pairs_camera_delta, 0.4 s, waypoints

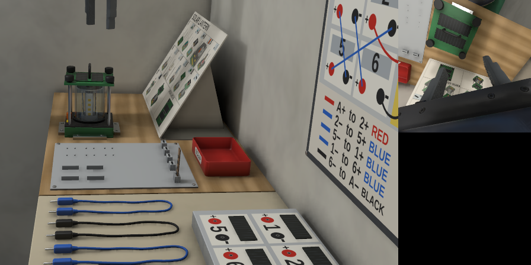R -242 -271 1454, -6 95 31, -75 -25 61, 65. Base. Camera 1283, 7 -95 -31

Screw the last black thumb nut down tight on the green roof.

position x=+31 y=-16 z=-1 rotation rx=+0.0 ry=-0.7 rz=-0.2 grip=+4 | base forward=+0 left=+0 turn_left=-0.1
